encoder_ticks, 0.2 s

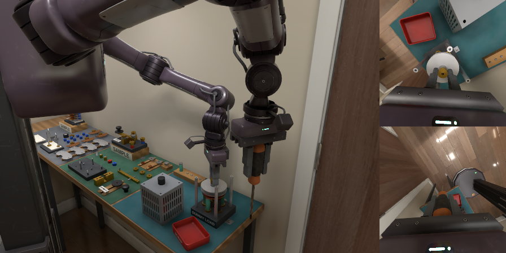R joints 115 53 -127 115 -69 7 -122, 431 -251 334, 0 0 -100, -100 -1 0, 29. L joints 57 14 -82 71 -77 -30 133, 456 26 144, 0 0 -100, 15 99 0, 24. Torso joints 944. Base. Camera 116 -721 647, 30 88 -36, 94 -33 -1
3361,2650,604,3354,1264,2127,655,29,2693,2207,1110,2857,1174,1707,3560,24,944,0,0,2048

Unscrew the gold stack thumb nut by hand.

3362,2649,604,3354,1263,2128,656,0,2675,2206,1136,2852,1164,1686,3712,39,944,0,0,2048
